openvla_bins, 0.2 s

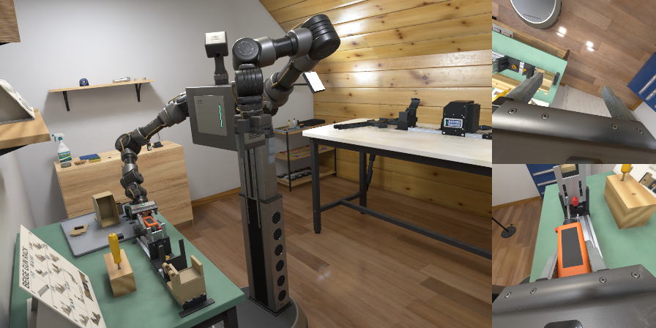R -398 262 1424, 49 64 -60, -85 18 -50, 42. L 27 -22 982, 9 96 27, 66 14 -74, 110. Base. Camera 1527, -9 -96 -27

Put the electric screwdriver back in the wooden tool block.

116 128 133 131 129 123 74 128 128 128 128 128 128 255 128 128 128
